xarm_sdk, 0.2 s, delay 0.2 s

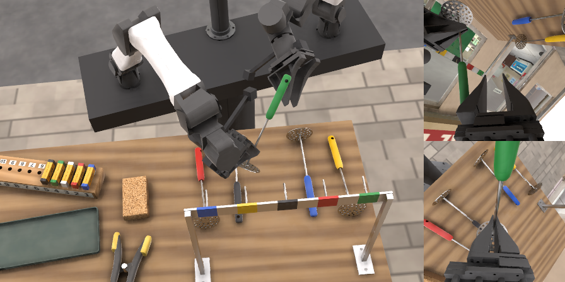R 465 -52 167, 6 45 -89, 87 41 27, 4. L 383 59 208, 97 3 -25, -20 72 -67, 32. Camera 1116 -246 1228, -55 8 -83, 26 96 -8
right.set_servo_cartesian([465.3, -51.5, 166.6, 163.2, -21.8, 121.8])
right.set_gripper_position(41)
left.set_servo_cartesian([383.0, 58.6, 208.0, -110.6, 44.3, -102.7])
left.set_gripper_position(364)

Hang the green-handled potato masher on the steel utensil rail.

right.set_servo_cartesian([461.4, -57.7, 177.7, 171.1, -31.8, 109.4])
right.set_gripper_position(0)
left.set_servo_cartesian([412.5, -8.2, 213.3, -98.0, 55.6, -99.6])
